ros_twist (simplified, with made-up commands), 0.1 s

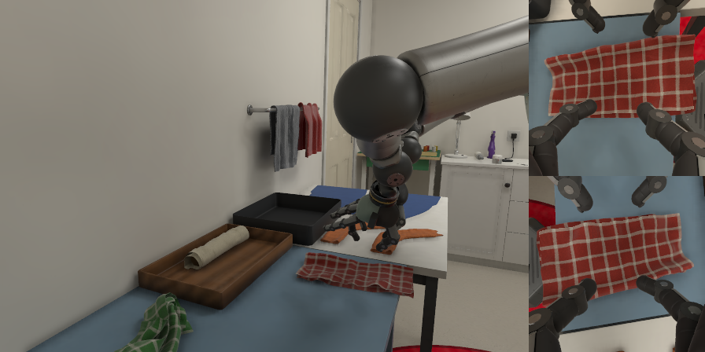R 432 -104 121, 24 45 -86, 96 0 27, 40, tips 0 -30 145, 23 101 130, 0 28 147, -23 103 129. L 433 -7 122, 24 -45 -86, -96 0 -27, 41, tips 0 30 145, 23 -102 129, 0 -28 146, -23 -101 131. Camera 283 869 448, 43 -88 -19, -90 -44 0

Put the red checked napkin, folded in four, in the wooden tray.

right_twist: {linear: {x: -0.148, y: -0.004, z: -0.057}, angular: {x: 0.02, y: -0.55, z: 0.00}}
right_gripper: {position: 0.040}
right_thumb: {thumb_x: 0.000, thumb_y: 0.000, thumb_z: 0.000}
right_index: {index_x: 0.000, index_y: 0.000, index_z: 0.000}
right_middle: {middle_x: 0.000, middle_y: 0.000, middle_z: 0.000}
right_ring: {ring_x: 0.000, ring_y: 0.000, ring_z: 0.000}
left_twist: {linear: {x: -0.138, y: -0.007, z: -0.058}, angular: {x: 0.03, y: -0.50, z: 0.00}}
left_gripper: {position: 0.041}
left_thumb: {thumb_x: 0.000, thumb_y: 0.000, thumb_z: 0.000}
left_index: {index_x: 0.000, index_y: 0.000, index_z: 0.000}
left_middle: {middle_x: 0.000, middle_y: 0.000, middle_z: 0.000}
left_ring: {ring_x: 0.000, ring_y: 0.000, ring_z: 0.000}
